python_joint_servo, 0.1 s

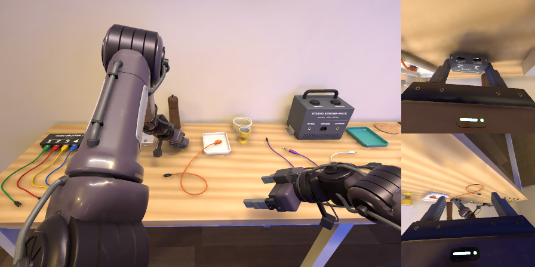R joints 103 -5 -114 73 -16 31 89, 457 283 944, -18 73 -66, -97 -24 0, 94. L joints 135 41 133 86 27 -2 164, 454 707 862, 56 32 -77, -50 87 0, 70. Torso joints 656. Camera 109 76 1386, 49 67 -56, 80 -60 0
right.servo_j([1.798, -0.086, -1.988, 1.281, -0.287, 0.539, 1.553])
right.gripper.move(0.094)
left.servo_j([2.355, 0.724, 2.330, 1.502, 0.464, -0.042, 2.857])
left.gripper.move(0.070)
torso.move(0.656)

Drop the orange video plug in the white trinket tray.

right.servo_j([1.798, -0.085, -1.988, 1.282, -0.287, 0.538, 1.553])
left.servo_j([2.348, 0.725, 2.336, 1.501, 0.460, -0.047, 2.857])
left.gripper.move(0.084)
